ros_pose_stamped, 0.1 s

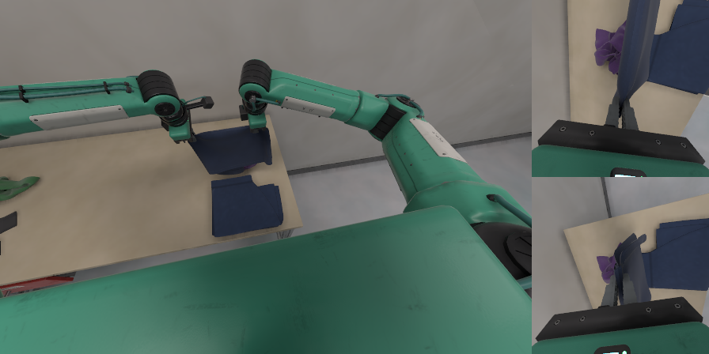R 598 -74 1119, 33 0 -94, -94 0 -33, 10. L 593 139 1122, 33 0 -94, -94 1 -33, 7. Base. Head -11 57. Camera 123 -18 1548, 53 -10 -84, -20 -98 0
right_pose: {position: {x: 0.5979, y: -0.0742, z: 1.1192}, orientation: {x: -0.697, y: 0.697, z: -0.117, w: 0.118}}
right_gripper: {position: 0.0099}
left_pose: {position: {x: 0.5929, y: 0.1386, z: 1.1219}, orientation: {x: -0.692, y: 0.701, z: -0.120, w: 0.121}}
left_gripper: {position: 0.0065}
base: {forward: 0.0000, left: 0.0000, turn_left: 0.000}
head: {pan: -0.200, tilt: 1.001}

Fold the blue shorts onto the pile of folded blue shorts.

right_pose: {position: {x: 0.5985, y: -0.0726, z: 1.1192}, orientation: {x: -0.697, y: 0.698, z: -0.119, w: 0.116}}
right_gripper: {position: 0.0061}
left_pose: {position: {x: 0.5936, y: 0.1407, z: 1.1216}, orientation: {x: -0.692, y: 0.702, z: -0.121, w: 0.121}}
left_gripper: {position: 0.0047}
base: {forward: -0.0117, left: -0.0183, turn_left: -0.014}
